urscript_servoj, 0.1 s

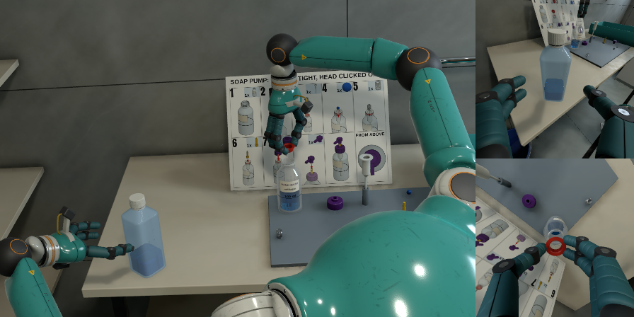R joints 143 66 -104 75 -63 92 118, 594 -245 989, -1 0 -100, -12 99 0, 24, tips 0 -21 145, 12 21 146, -12 20 146. L joints 64 48 10 80 -77 89 -145, 608 229 930, 22 -90 -37, -97 -23 -1, 90, tips 0 54 145, 12 -53 147, -12 -53 146. Torso joints 356. Base. Camera -578 674 1768, 73 -48 -48, -58 -81 -7
servoj([2.4984, 1.1496, -1.8127, 1.3053, -1.0966, 1.5980, 2.0599]) # right
rq_move(207) # right
set_thumb([0.000, -0.021, 0.145]) # right
set_index([0.012, 0.021, 0.146]) # right
set_middle([-0.012, 0.020, 0.146]) # right
servoj([1.1111, 0.8425, 0.1679, 1.4001, -1.3499, 1.5536, -2.5376]) # left
rq_move(73) # left
set_thumb([0.000, 0.054, 0.145]) # left
set_index([0.012, -0.053, 0.147]) # left
set_middle([-0.012, -0.053, 0.146]) # left
set_torso([0.356])
set_base([0.000, 0.000, 0.0000])

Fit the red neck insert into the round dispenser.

servoj([2.4731, 1.1556, -1.8149, 1.3304, -1.1077, 1.5632, 2.0694]) # right
rq_move(237) # right
set_thumb([0.000, -0.011, 0.141]) # right
set_index([0.012, 0.012, 0.144]) # right
set_middle([-0.012, 0.013, 0.144]) # right
servoj([1.1117, 0.8432, 0.1683, 1.4012, -1.3495, 1.5537, -2.5369]) # left
rq_move(71) # left
set_thumb([0.000, 0.055, 0.146]) # left
set_base([0.000, 0.000, -0.0004])
